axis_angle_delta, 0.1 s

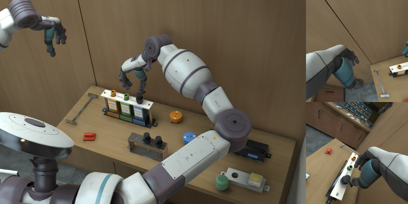R 755 -126 179, -1 0 -100, 24 97 0, 39, tips 21 29 153, 34 88 154, 9 88 154. L 741 178 375, 0 0 -100, -100 0 0, 64, tips 21 -16 153, 34 -100 155, 9 -100 155. Camera -487 -535 1301, 70 19 -68, 20 -98 -7

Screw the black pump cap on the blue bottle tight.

right position: -0.9 -0.6 1.1; rotation: -0.85 0.46 -0.25 0.1; gripper: 3.9; thumb: 0.0 -0.1 0.0; index: 0.0 0.0 0.0; middle: 0.0 0.1 0.0
left position: 0.0 0.0 0.0; gripper: 6.4; thumb: 0.0 0.0 0.0; index: 0.0 0.0 0.0; middle: 0.0 0.0 0.0
